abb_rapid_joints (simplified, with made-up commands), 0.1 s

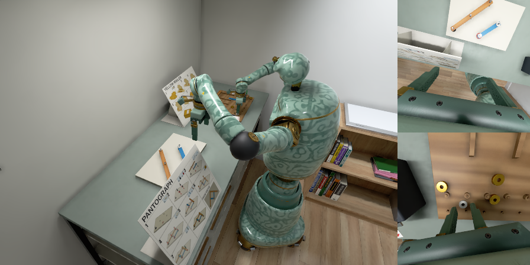R joints 108 68 -119 117 -121 83 12, 420 -333 48, 0 0 -100, 25 -97 0, 31. L joints 153 63 -117 108 164 -130 89, 417 343 345, 0 0 -100, 0 -100 0, 110. Torso joints 274. Base. Camera 111 1032 937, 32 -71 -63, -91 -42 1
T_ROB_R: MoveAbsJ [108.3,67.7,-118.8,117.3,-120.9,82.8,11.8], v10, fine, tool0;
T_ROB_R: g_MoveTo 30.5;
T_ROB_L: MoveAbsJ [152.6,63.5,-116.9,107.9,163.8,-129.6,88.9], v10, fine, tool0;
T_ROB_L: g_MoveTo 110.0;
Set_torso [274.5];
Set_base [0.0,0.0,0.0];

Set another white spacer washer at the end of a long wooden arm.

T_ROB_R: MoveAbsJ [107.3,67.3,-118.8,117.1,-121.3,81.8,12.6], v40, fine, tool0;
Set_base [0.0,0.1,0.0];
